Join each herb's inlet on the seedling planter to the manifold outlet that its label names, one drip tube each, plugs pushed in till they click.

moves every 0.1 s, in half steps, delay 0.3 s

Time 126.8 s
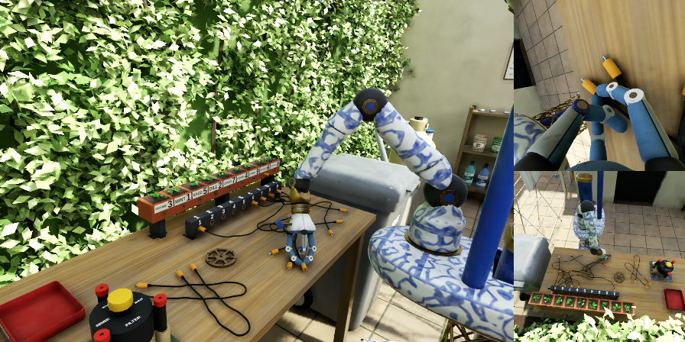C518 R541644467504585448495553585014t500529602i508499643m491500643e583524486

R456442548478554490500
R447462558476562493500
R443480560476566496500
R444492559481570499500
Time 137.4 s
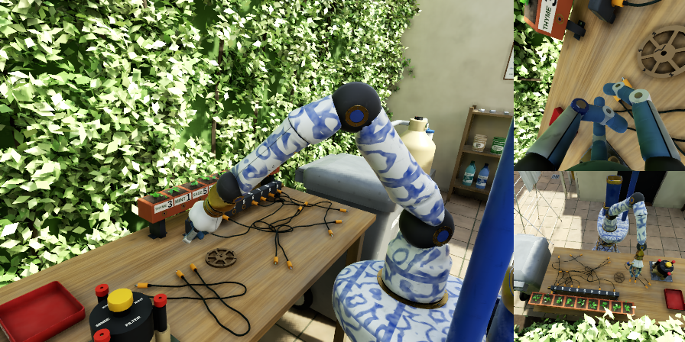C518 R457616456451576544556565449024t500529602i513508647m487508647e547516408

R526564465493538493500
R522560471494528494500
R518550481498512496500
R509528489
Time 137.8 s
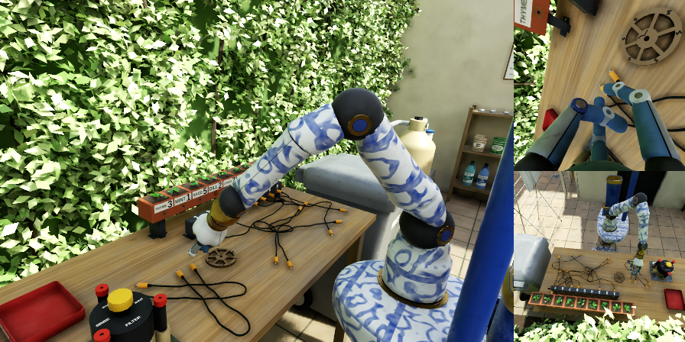C518 R463624449457577547551563442024t500529602i513508647m487508647e545520400

hold
hold
hold
hold
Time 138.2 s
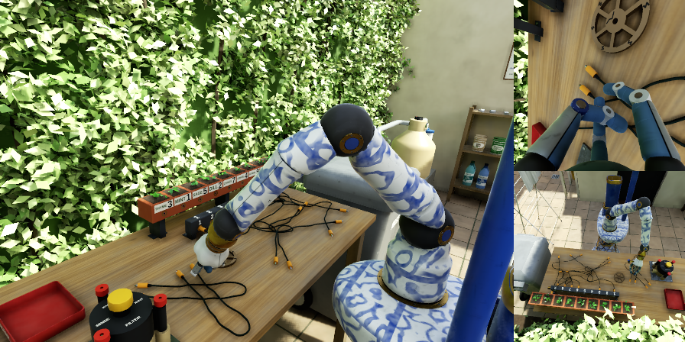C518 R466635445466580550545560434024t500529602i513508647m487508647e541526395

hold
R491508518497500498500
R480518537492502494500
R477526542490502493500
R481528535492500497500
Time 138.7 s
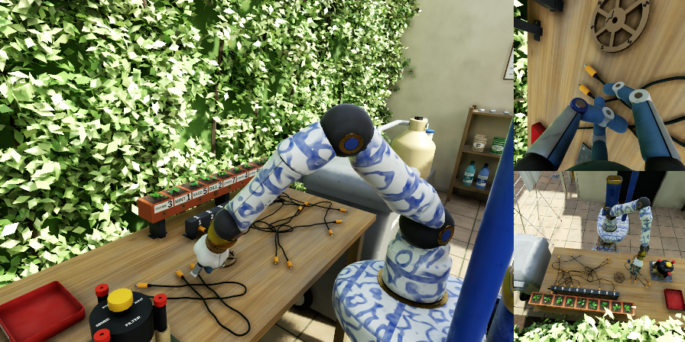C518 R466635445466580550545560434024t500529602i513508647m487508647e541525395

R487528523496500499500
R492524512
R498514506
hold
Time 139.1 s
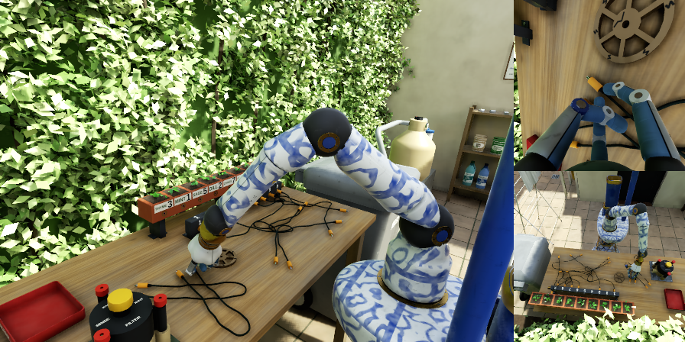C518 R462641453470584545546554430024t500529602i513508647m487508647e535529407

hold
Ri501502501m499502501
Ri502503501m499503501
R499500502m499504501
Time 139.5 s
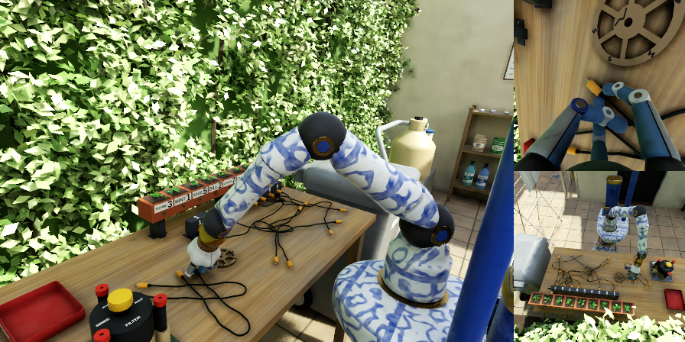C518 R461643454470584545546554430023t500529602i513507646m487507646e533531408

R500498500i503504502
R500498500i504503502m499504501
hold
Ri500498500m500498500
Ri499497499m499496500
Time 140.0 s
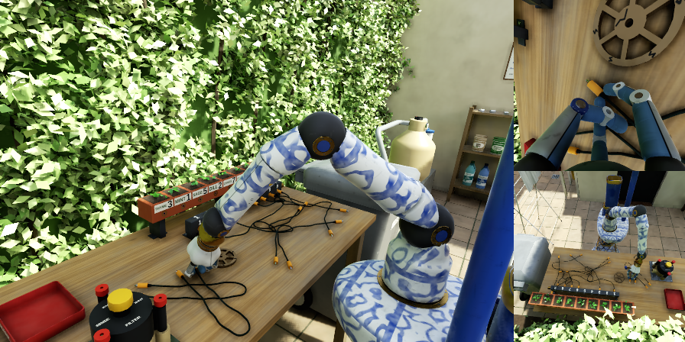C518 R461643454470584545546554430024t500529602i513509647m487509647e533531408

Ri491493497m508492498
Ri479488486m520488486
Rm519490487
Ri481491484m519492485
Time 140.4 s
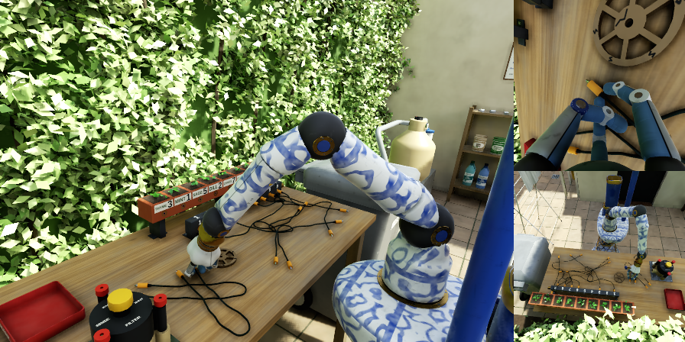C518 R461643454470584545546554430024t500529602i514507647m486507647e533531408

Ri476494482m525495482
Ri475496482m526497482
Rm525498483
hold
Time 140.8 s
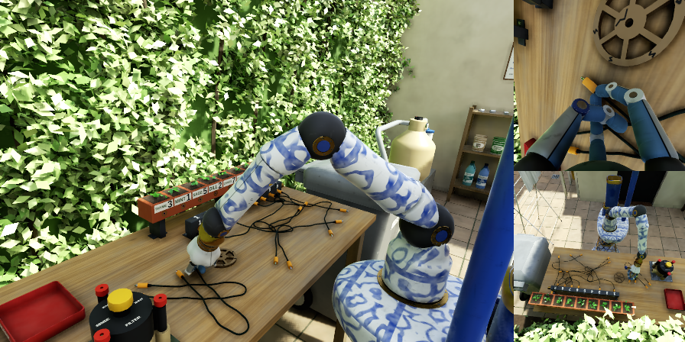C518 R461643454470584545546554430014t500529602i507498642m492498642e533531408

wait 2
R500462500498498499500
R501424498496498499500
R508404496492498502500
R508396491489494505500
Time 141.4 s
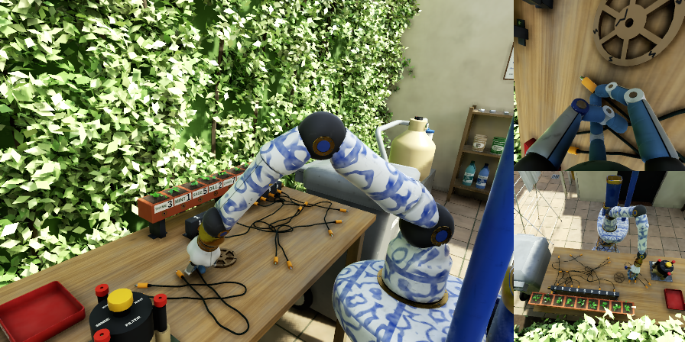C518 R461642454470584545547554430013t500529602i507498642m493497642e533531408

R509388489490492508500
R513388487492490509500
R513390485493488510500
R513390485497486512500
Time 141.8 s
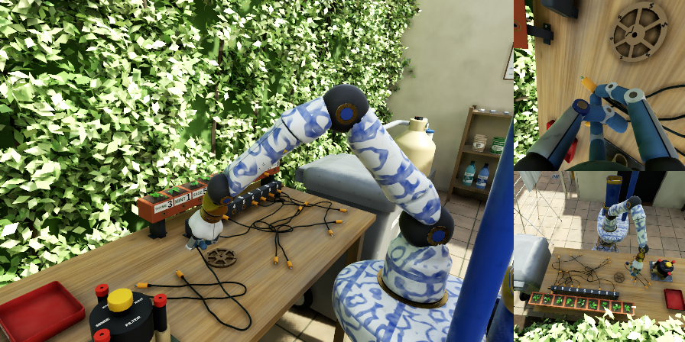C518 R462620453466586538548551428013t500529602i507498642m493497642e545518416

R508390484500486514500
R506392484503488514500
R502392487504488515500
R498390489507486519500
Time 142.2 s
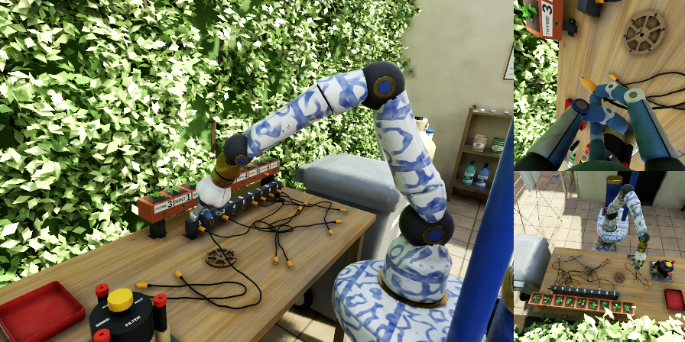C518 R465596449455584532550553431013t500529602i507498642m493497642e562506420

R493392488507488522500
R489392488507488522500
R487394491509488523500
R486394493510490524500
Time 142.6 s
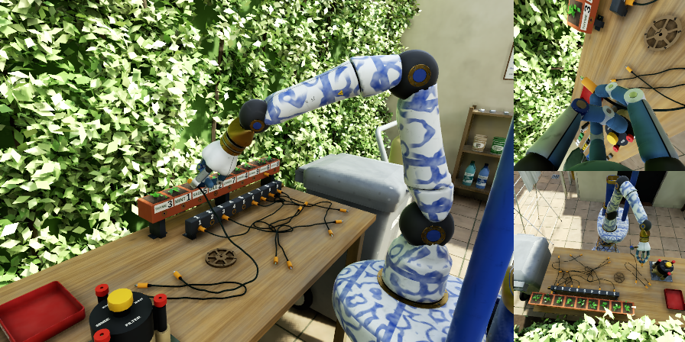C518 R465571446442576530549562438013t500529602i507498642m493497642e577501419

R484392492508492524500
R484392492507492526500
R486394493508492527500
R486392493508494527500
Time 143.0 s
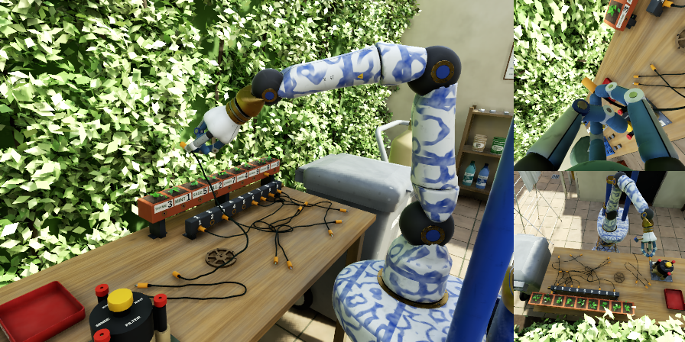C518 R461547444427562529541574446013t500529602i507498642m493497642e587498417

R486394493507494526500
R487394494507494526500
R491392496507496529500
R497394501508498527500
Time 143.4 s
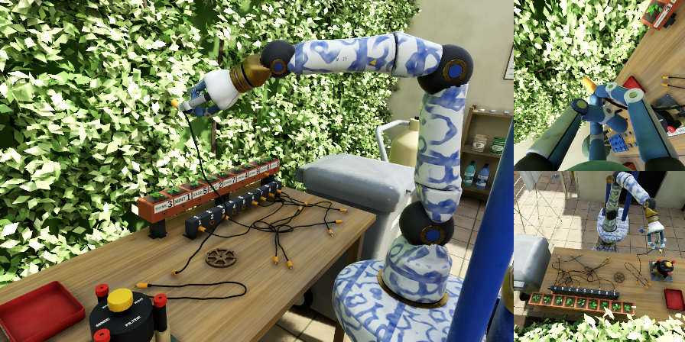C518 R458522442415545527529583452013t500529602i507498642m493497642e592498416

R520408521507502522500
R545426545506508516500
R564450562504516508500
R572474572503520502500
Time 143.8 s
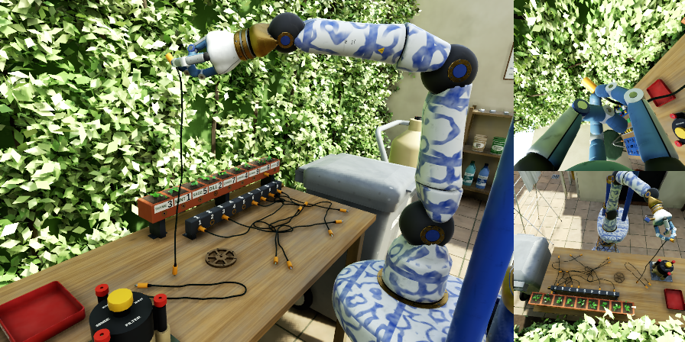C518 R456498442407526527513590458013t500529602i507498642m493497642e594498416

R574490576504522498500
R577496578501524496500
R577500576501524496500
R577500576502524494500
